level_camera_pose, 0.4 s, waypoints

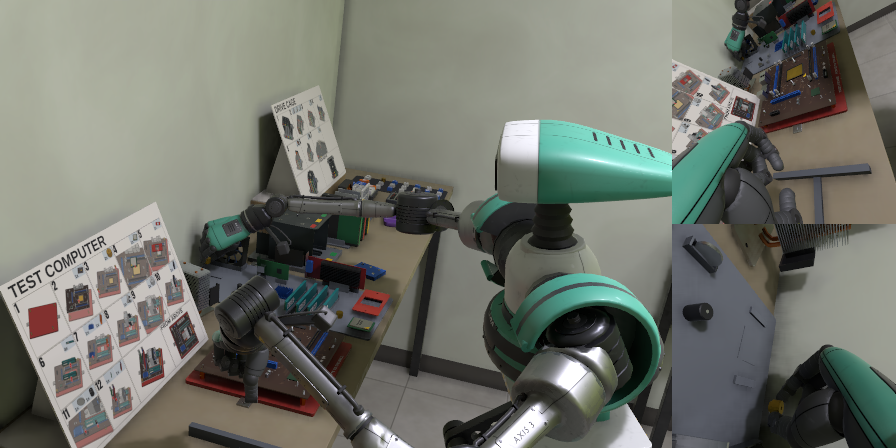R -245 704 1557, -46 77 45, -73 -4 -68, 3, tips 15 34 124, 16 60 125, 7 44 66, -10 41 58, -21 40 52. L -69 599 866, 1 100 0, 15 0 -99, 10, tips 17 -29 106, 17 -65 107, 6 -43 74, -10 -40 66, -21 -39 60. Base. Camera 1565, 3 35 94, 100 -10 0
R439676639454577545427496432003t500500500i500500500m500500500r500500500l500500500 L483650466501600500515500401010t500500500i500500500m500500500r500500500l500500500 B500500500

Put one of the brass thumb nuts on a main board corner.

R440670636454577545427496432000t501508498i501492497m500501497r500501498l500501499
